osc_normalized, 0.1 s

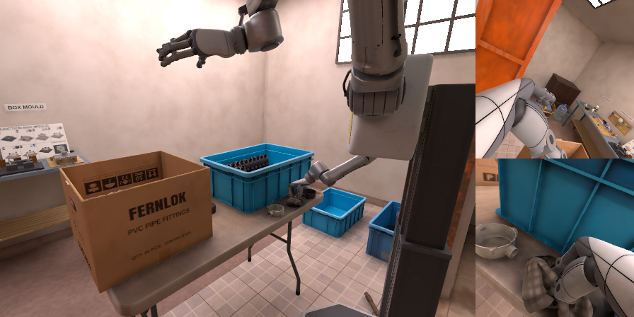R 400 -305 22, 4 26 -97, 99 -12 1, 0, tips 16 38 135, 28 52 135, 7 52 136, -11 47 60. L 534 380 707, 92 -14 -37, -19 -98 -8, 104, tips 9 10 133, 25 -112 135, 7 -113 135, -11 -113 131. Base. Camera 60 908 612, 48 -84 -26, -87 -50 -1

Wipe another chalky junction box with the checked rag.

[0.018, 0.083, -0.002, 0.000, 0.000, 0.000, 1.00, 0.000, -0.001, -0.006, 0.000, 0.000, 0.000, 0.000, 0.000, 0.000, 0.000, 0.000, 0.000, 0.001, -0.006, 0.001, 0.000, 0.000, 0.000, -1.00, 0.000, 0.000, 0.000, 0.000, 0.000, 0.000, 0.000, 0.000, 0.000, 0.000, 0.000, 0.000, -0.001, -0.001, -0.001]
